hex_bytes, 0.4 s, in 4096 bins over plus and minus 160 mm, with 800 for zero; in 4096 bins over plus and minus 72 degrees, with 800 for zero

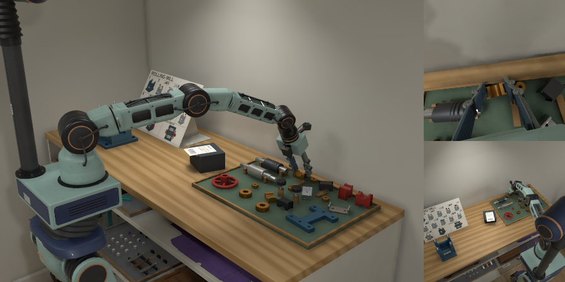R 336 789 1736, 33 87 37, 74 0 -67, 49. Base. Camera 830, 0 36 93, 100 1 0

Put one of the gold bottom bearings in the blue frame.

93B7FA5EA800800800B79800800800
